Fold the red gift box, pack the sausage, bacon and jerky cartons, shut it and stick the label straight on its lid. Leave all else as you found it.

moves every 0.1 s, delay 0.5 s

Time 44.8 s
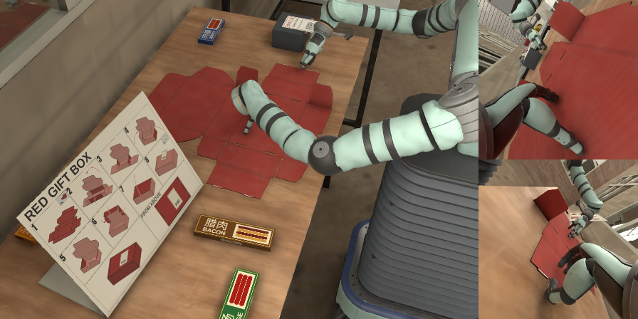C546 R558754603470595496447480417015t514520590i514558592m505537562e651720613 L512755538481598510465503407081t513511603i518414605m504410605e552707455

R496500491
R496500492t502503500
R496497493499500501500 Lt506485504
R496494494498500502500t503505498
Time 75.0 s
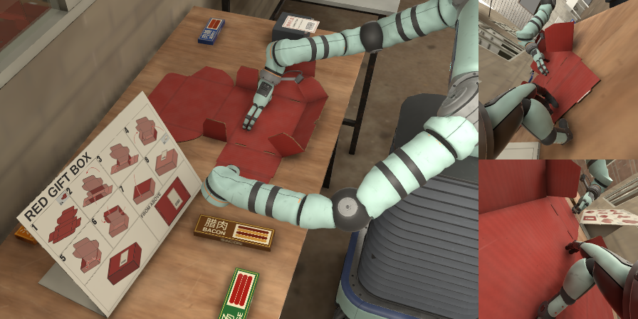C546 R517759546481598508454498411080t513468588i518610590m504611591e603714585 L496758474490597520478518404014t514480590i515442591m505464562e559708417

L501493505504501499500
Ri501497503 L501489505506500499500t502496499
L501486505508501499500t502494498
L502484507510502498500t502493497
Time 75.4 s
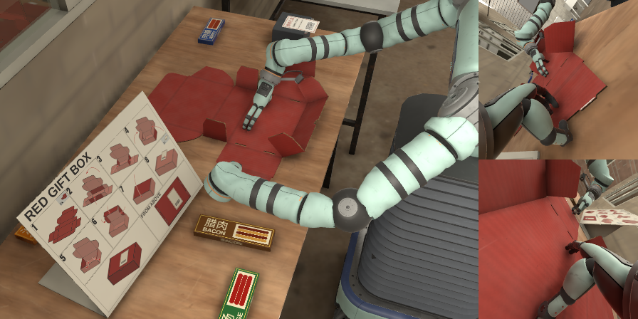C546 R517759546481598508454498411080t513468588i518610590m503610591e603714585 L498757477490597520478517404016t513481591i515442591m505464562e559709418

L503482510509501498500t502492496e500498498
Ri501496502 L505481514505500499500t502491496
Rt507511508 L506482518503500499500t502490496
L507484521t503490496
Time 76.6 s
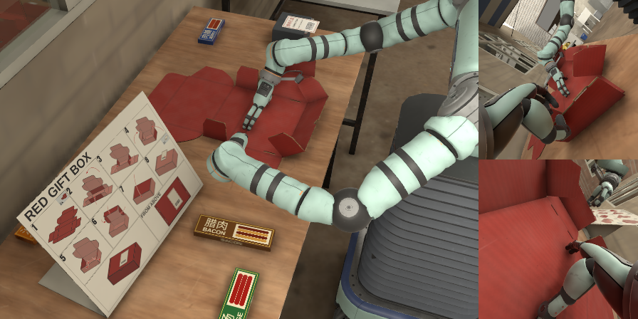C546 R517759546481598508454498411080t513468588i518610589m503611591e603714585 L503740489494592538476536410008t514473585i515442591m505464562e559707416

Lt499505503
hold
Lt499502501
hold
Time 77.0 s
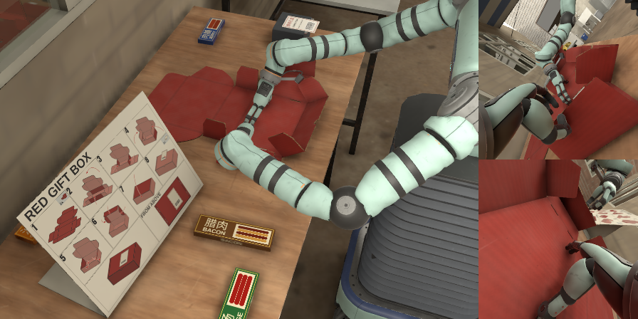C546 R517759546481598508454498411080t513468588i518610590m503611591e603714585 L507741499495592538476536410009t516475588i515442591m505464562e559709419

Rm501493504 Lt499500500
L498501498495500501500t499498499i500505500
L496503495487500503500
L494504493483501504500i500505500
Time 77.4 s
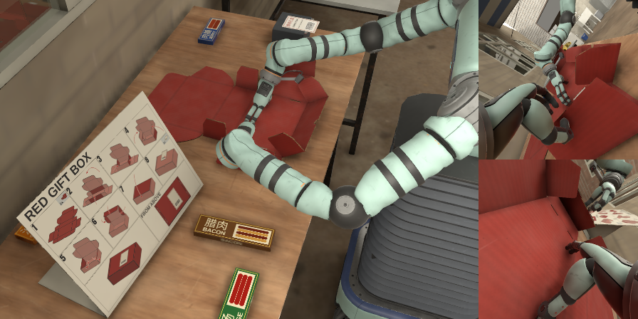C546 R517759546481598508454498411080t513468588i518610590m503611591e603714585 L507741500494592538476536410015t515480592i515442591m505464562e559710420

Rt506511508 L494504492481501504500t500499499i501505500
Ri502496502 L495504492481501504500i501505500
L494504492481501504500i500505500
L494502492490501502500i500505500
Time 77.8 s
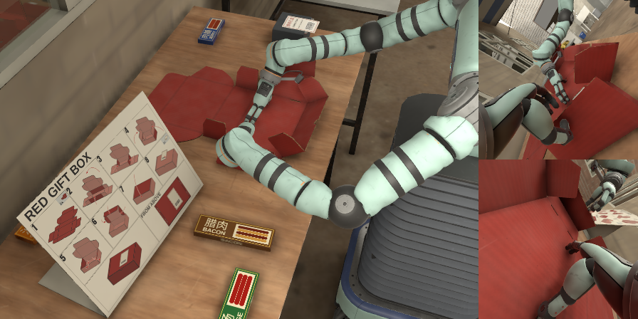C546 R517759546481598508454498411080t513468588i518610590m503611591e603714585 L506742499493594533476531408014t514480592i515444592m505464562e558709420

L496500493504502499500i500505500
Ri501497502 L497499493510502497500i501505500
L497500495509501497500t500499499i500501499
L498500498506501498500t500496499i500502498m500500499
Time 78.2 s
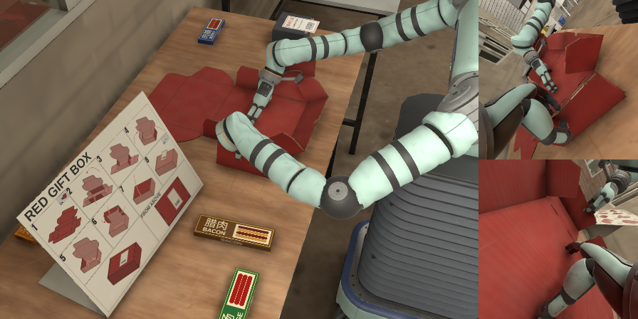C546 R517759546481598508454498411080t513468588i518610590m503611591e603714585 L504744494487599506473502404010t514480591i515450592m505464562e554702420

Rt506511509 L499500499504501499500t501492498i501505496m500500497
Ri501497503 L499500500t501489497i502508495
Rm502493504 Lm500500497
Rt507511509 L500497502t501491497i501506498m500500497
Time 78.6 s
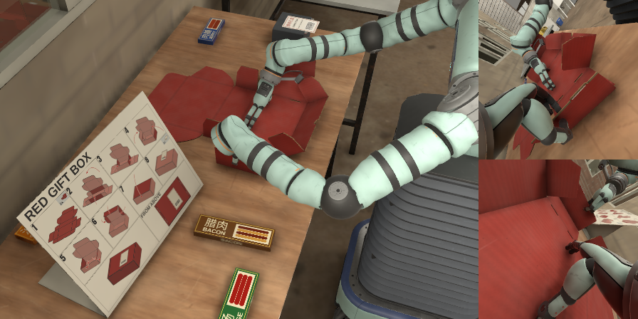C546 R517759546481598508454498411080t513468588i518610589m503611591e603714585 L502744491488599510471506405007t514479591i516455592m505464562e554701420

L500492503498499500500t501491497i501507498
L501485505496499501500t501489496i501508496
L503477510493499502500t501488495i502509495m500500497
L505473516490499502500t502488494i502510493
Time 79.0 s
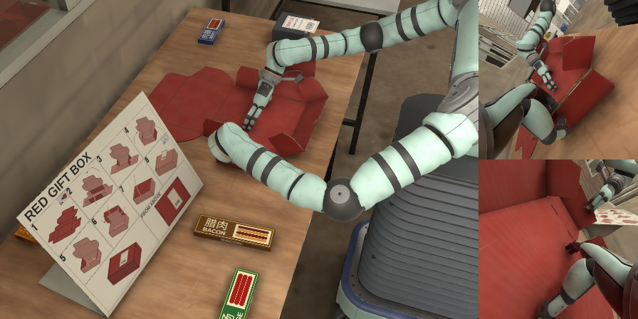C546 R517759546481598508454498411080t512468589i518610589m503611591e603714585 L502744490490598516470512405000t515473589i517460588m505464559e554703419

Rt507512508 L507472522487498503500
L507477523486498504500t502488494m500499498
Rm502493505 L507484521488498504500
L506489520490498503500
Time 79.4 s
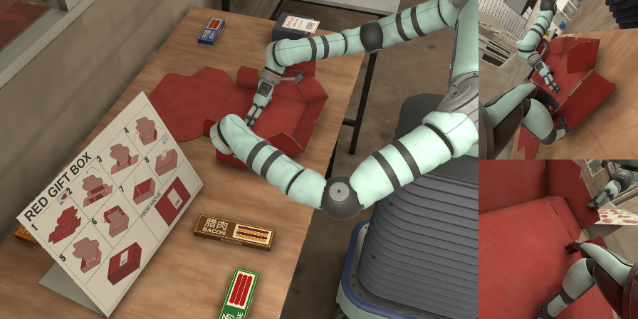C546 R517759546481598508454499411080t513468589i518610590m503611590e603714585 L503739492488599511471507405000t514472590i517460590m505464557e554701419

L506491519490499502500
L508492524491499502500
L511493532493499502500
L511496532495499501500
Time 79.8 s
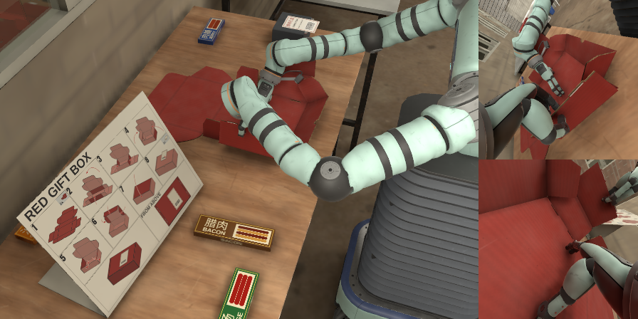C546 R517759546481598508454498411080t513468588i518610590m503611590e603714585 L506729500483598492473488404000t514472591i517460591m505463554e548692423

L509499527
Rt506512509 L505501517
L501500507
L499500502
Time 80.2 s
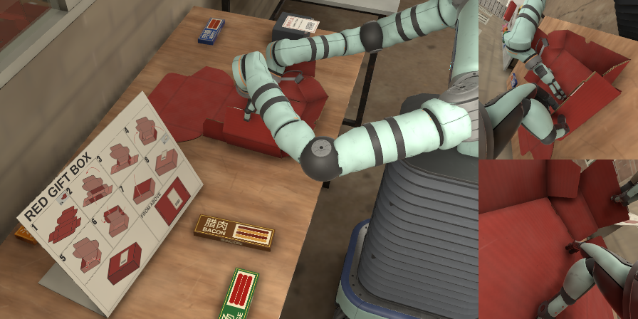C546 R517759546481598508454498411080t513468588i518610590m503611591e603714585 L510726509479595479476474406000t514472591i517460591m505462553e544686432

L499500501i503511490m500500499
L499499501500500500500
hold
Ri502496503
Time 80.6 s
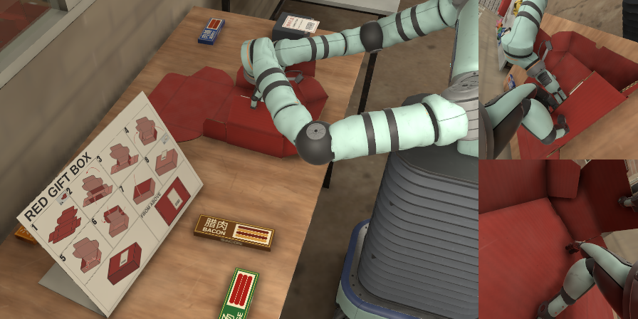C546 R517759546481598508454498411080t513468588i518610590m503611591e603714585 L513725518479594475477470407000t514472591i516460591m505462553e543685442

hold
hold
L499500500t501493497i501507495
Rt507512509 Lt500499500i500501500
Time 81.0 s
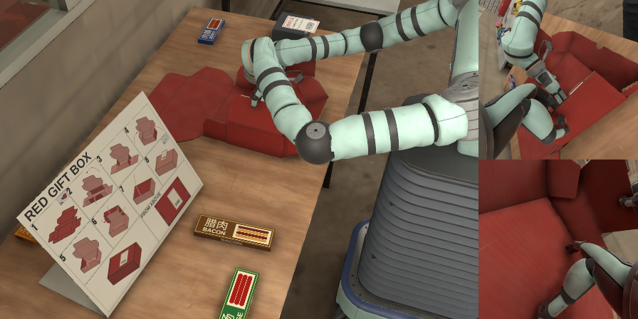C546 R517759546481598508454498411080t512468588i518610590m503611591e603714585 L514725518478594475477470407000t514472591i516460591m505462553e542685442

Lt500501500i500499500
Lt500502500i499498501
L499500501t500502499i499498500
Ri501496502 Lt500503499i499498500
Lt500507500i499489500m500500502
Lt499513500i498484500m500501506
Lt499512500m500501504
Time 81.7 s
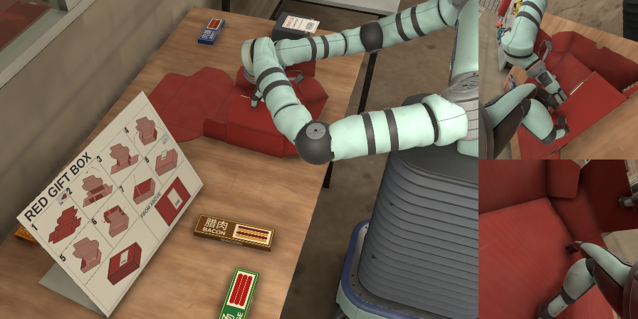C546 R517759546481598508454498411080t513468588i518610590m504611591e603714585 L514725518478594475477470407000t514473591i516460592m505462552e543685442

Lt500510499m500500505
Ri501496503 Lt501505499m500500505
Lt501502499i500499499
Lt501500499m500500503
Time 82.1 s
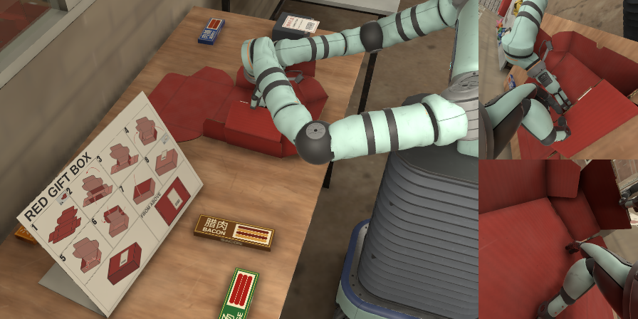C546 R517759546481598508454498411080t513468588i518610589m504611591e603714585 L513725519478594475477471407006t514477590i516455592m505462553e543685442

Lt501498499
Lt501498499
Lt501498498
Lt501498499
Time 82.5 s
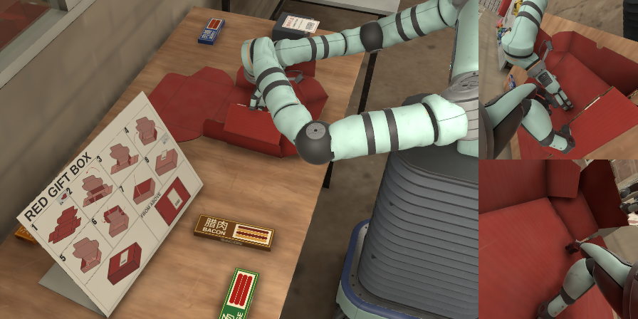C546 R517759546481598508454498411080t513468588i518610589m504611591e603714585 L513725519478594475477471407024t514489591i514442592m505463559e542685442

Ri501497503 Lt501498499
hold
Lt499498500
Lt499497501
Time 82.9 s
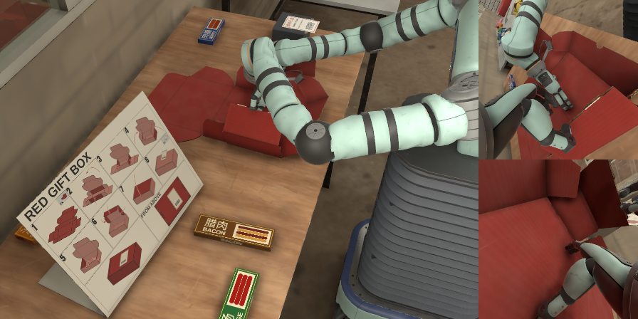C546 R517759546481598508454498411080t513468588i518610589m504611591e603714585 L513725518478594475477471407023t515488590i514441591m505463562e543685442

Ri501496503 Lt499496501
Rm501492505 Lt499496500
Lt499497500
hold
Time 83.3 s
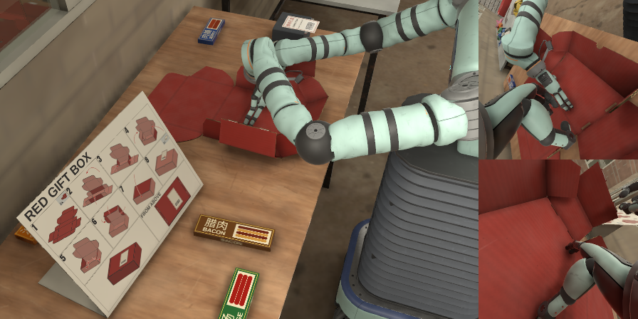C546 R517759546481598508454498411080t513468588i518610590m504611591e603714585 L514725519478594475477471407020t516485589i514441591m505463562e543685442

hold
L499498500
L499495500
L499489500
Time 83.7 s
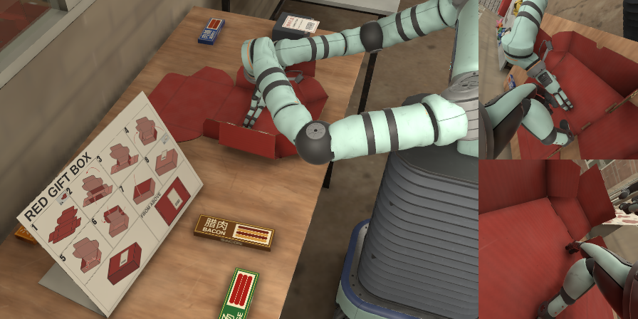C546 R517759546481598508454498411080t513468588i518610590m503611591e603714585 L514725519478594475477471407016t514481590i514441591m505463562e543685442

Rt508513508m502492504 L499482501
L491482501502501501500
L475492501507503503500
L463500502511505505500
L459503502512506506500
